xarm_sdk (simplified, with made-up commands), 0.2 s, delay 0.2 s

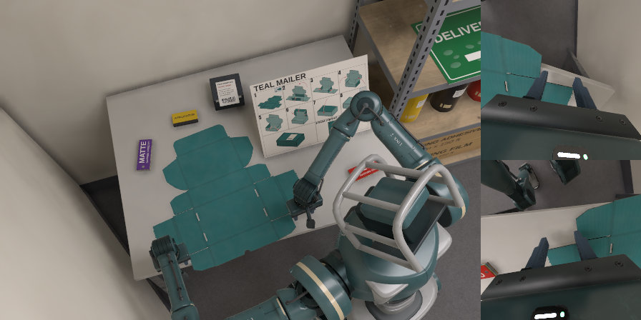R 301 32 844, -1 -1 -100, 26 97 -1, 51. L 425 475 843, 1 2 -100, 26 97 2, 50. Base. Camera -62 430 2324, 40 -21 -89, -60 -80 -8
right.set_servo_cartesian([301.1, 32.0, 844.0, -179.3, -0.4, 165.2])
right.set_gripper_position(391)
left.set_servo_cartesian([424.9, 474.7, 842.7, 178.8, 0.4, 164.9])
left.set_gripper_position(385)
base.move(0.0, 0.0, 0.0)

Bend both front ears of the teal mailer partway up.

right.set_servo_cartesian([302.7, 29.2, 831.1, -179.3, -0.4, 165.2])
left.set_servo_cartesian([425.4, 472.7, 829.7, 178.8, 0.4, 164.4])
base.move(-0.1, 0.0, 0.0)
